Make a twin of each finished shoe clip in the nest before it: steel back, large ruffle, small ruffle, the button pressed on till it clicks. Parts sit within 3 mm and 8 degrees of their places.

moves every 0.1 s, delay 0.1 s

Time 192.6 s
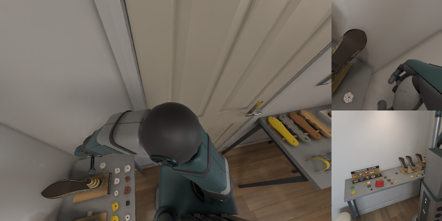C552 R403654292497599512401495510026t516518607i516576608m507543574e498544271

R487554499
R487556499
R489556500500500500500
R490552500
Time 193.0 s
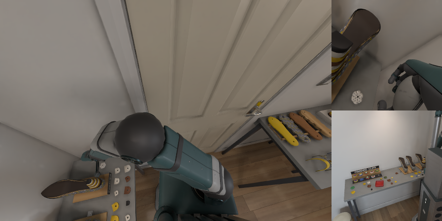C552 R398677291497599511400496509026t516518607i516576608m507543574e483557274

R492546500500500500500
R495535499
R498523499
R499511500
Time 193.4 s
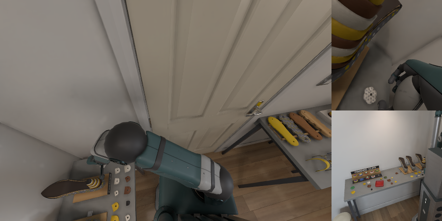C552 R396692291498599511400497509026t516518607i516576608m507543574e475568276

hold
hold
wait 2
R500505499500499500500
R500511497
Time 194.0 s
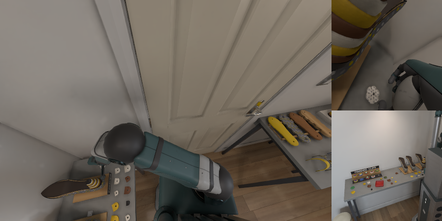C552 R395694291497599511400496508026t516518607i516576608m507543574e474569276

R500517497
R500518497
R501516498
R500511499
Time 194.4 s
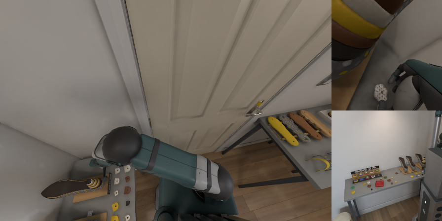C552 R395701290498599511400497508026t516518607i516576608m507543574e471574276

hold
R500501500
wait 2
Rt501505500i501495500
hold
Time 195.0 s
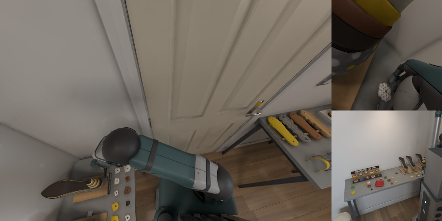C552 R395702290497599511400496508025t516519607i516575608m507543574e470575276

Ri501495500
Ri500495500
Ri500495500
Rt499497500i500499500
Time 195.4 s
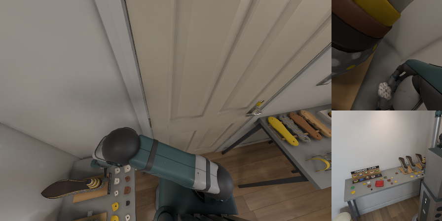C552 R395702290497599511400496508019t517522607i517569608m507543574e470575276

Rt499500499i500498498m500500499
Rt500501499m500500497
Rt501504499i501496499
Rm500500497
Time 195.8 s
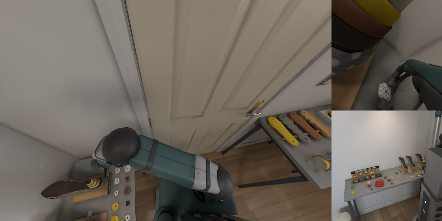C552 R395702290497599511400496508019t517522606i517569607m507543571e470575276

Rm500500497
Rt500503499m500500497
Rm500500497
R500498500m500500497
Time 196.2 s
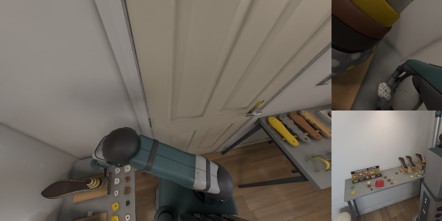C552 R395702290497599511400496508018t517523607i517569608m507543568e470575276

R500494500
R501486500
R502476499m500501498
R503465498
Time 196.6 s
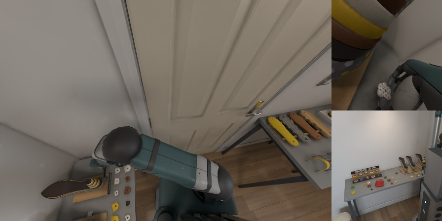C552 R396697290497599511400496508018t517523607i517569608m507544566e472570275

R504455497501499501500
R506449495
R507446494500499501500
R507445493500499501500
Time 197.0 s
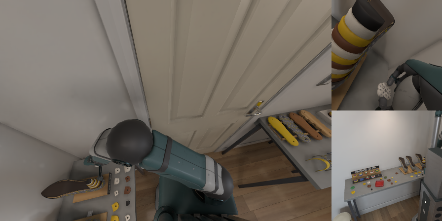C552 R398677288496599512400495507018t517523607i517569608m507544564e483557273

R508446493500499502500
R508448493500499502500
R508453494500499501500
R506462495500499501500
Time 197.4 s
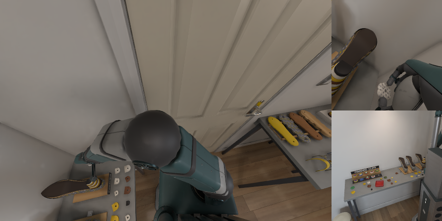C552 R401655286493599512400492505018t517523607i517569608m507544564e497545269

R504473497
R502484498
hold
R500499500
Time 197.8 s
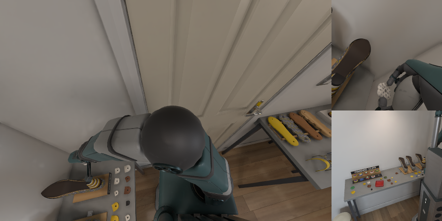C552 R402648284492599512400491505018t517523607i517569608m507544564e502542268

hold
hold
B498500502
B493500509
B484500521
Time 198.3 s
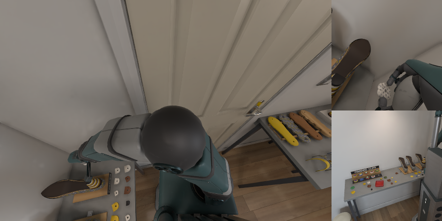C552 R402648284492599512400491505018t517523607i517569608m507544564e502542267

R500499498 B475499533
R500499497 B466499544
B459498552
B453497561
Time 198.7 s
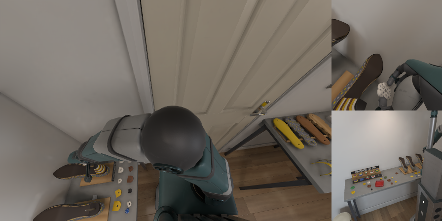C552 R402648284492599512400491505018t517523607i517569608m507544564e502542264

R500500499 B447497569
B442496573
B438496578
R501499499 B436495582
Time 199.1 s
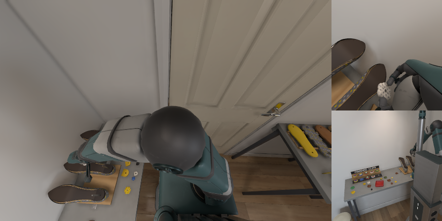C552 R402648284492599512400492505018t517523607i517569608m507544564e502542267

R501499499 B435495583
B435495583
B436495581
B439495578
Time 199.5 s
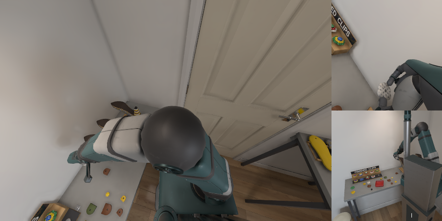C552 R402648284492599512400492505018t517523607i517569608m507544564e502542263

B442496574
B447496566
B453497560
R501500501 B459497552
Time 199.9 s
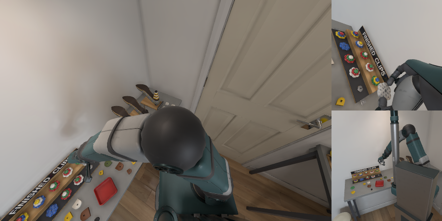C552 R402648284492599512400492505018t517523607i517569608m507544564e502542265

B467498541
B475498531
B484499519
R500500502 B492499509
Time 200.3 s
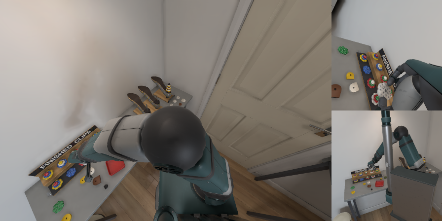C552 R402648285492599512400491505018t517523607i517569608m507544564e502542268

R500500502
hold
hold
hold
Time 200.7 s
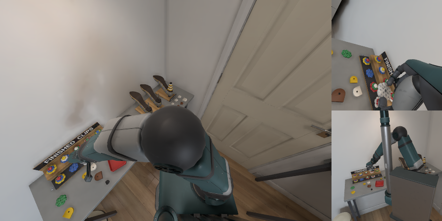C552 R402648285492599512400491505018t517523607i517569608m507544564e502542268

R495504500500500501500 B500500500
R489508501
R480515501499501503500
R472521501499501504500
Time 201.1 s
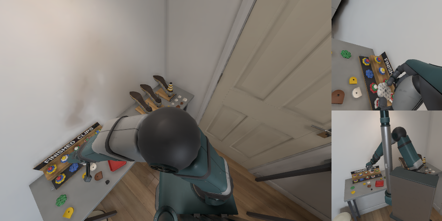C552 R399650285491599512401490505018t517523607i517569608m507544564e497544269

R464526501499501505500
R459529502499501506500
R458531501499501506500
R458532501499501507500
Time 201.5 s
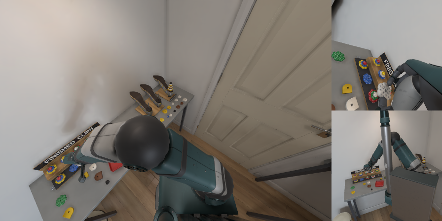C552 R383661285485598510402484507018t517523607i517569608m507544564e483556271

R458532501499501507500
R458532501498501507500
R459532501498502506500
R461533501498501506500
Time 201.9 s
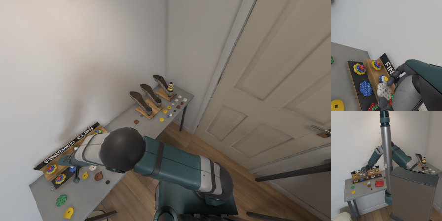C552 R368672286478597509403477509018t517523607i517569608m507544564e473569272

R467533501499501506500
R474531501499501505500
R485525501
R493518501500500502500
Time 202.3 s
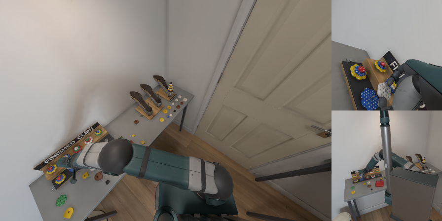C552 R353687286471596507405471511018t517523607i517569608m507544564e463590273

R498509500
hold
hold
hold
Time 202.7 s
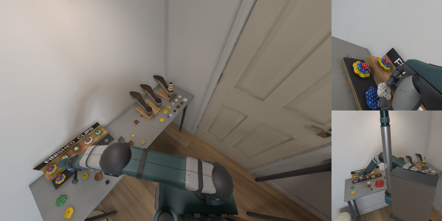C552 R352691286470595507405469511018t517523607i517569608m507544564e462592273

hold
R500503501
R500506501
R501508500
R500506500
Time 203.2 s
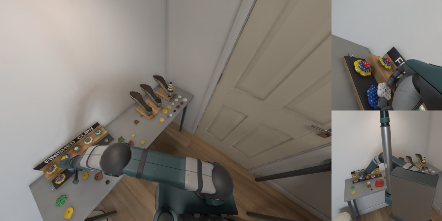C552 R352693286470595507405469511018t517523607i517569608m507544564e462594273

R500504500
R500504500
hold
R500501500
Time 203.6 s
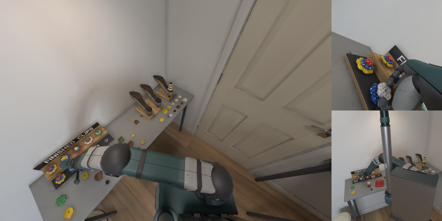C552 R352695286470595507405469511018t517523607i517569608m507544564e461595273

hold
hold
Rt500501500i500498499
Rt499500500i500499500
Rt500498500i500502500
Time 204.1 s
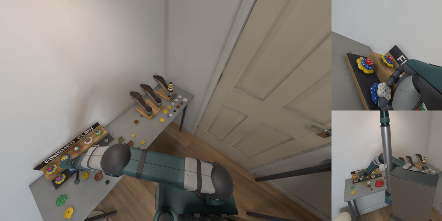C552 R352695286470595507405469511019t517523607i517569608m507544564e461595273

Rt500495501i500505500
Rt499495500
Rt499497500i499504500m500499504
hold
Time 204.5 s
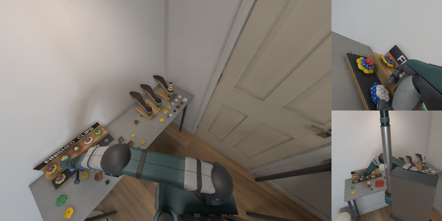C552 R352695286470595507405469511026t516518607i517574608m507544565e461595273

Rm500499506
Rm500500505
Rm500500505
R501499500i500500499
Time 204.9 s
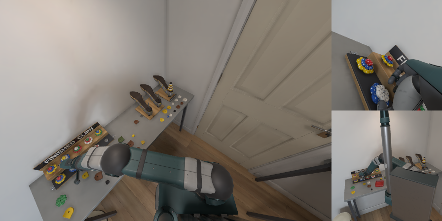C552 R352695286470595507405469511025t516518607i516575608m507543572e461595273

R501497500
R502493501m500500501
R504488502
R511484507500502500500
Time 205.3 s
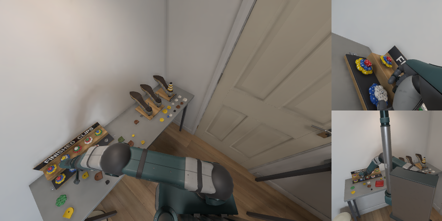C552 R353692287470595508405469511025t516518607i516575607m507543574e462593273

R522482515500503500500
R533485523500505499500
R541490528499506498500
R546496531499507497500
